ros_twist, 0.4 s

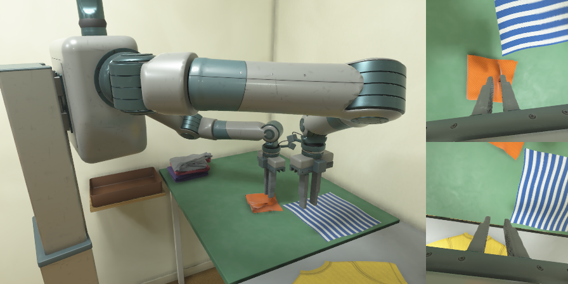R 562 -305 921, 0 0 -100, 98 -17 0, 31. L 612 -82 838, 0 1 -100, -22 -98 -1, 16. Base. Camera -124 -812 1414, 52 79 -33, 83 -55 -3

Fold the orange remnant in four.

right_twist: {linear: {x: 0.000, y: 0.000, z: 0.000}, angular: {x: 0.00, y: 0.00, z: 0.00}}
right_gripper: {position: 0.031}
left_twist: {linear: {x: -0.008, y: 0.034, z: -0.010}, angular: {x: 0.03, y: -0.01, z: -0.13}}
left_gripper: {position: 0.012}
cmd_vel: {linear: {x: 0.000, y: 0.000}, angular: {z: 0.000}}
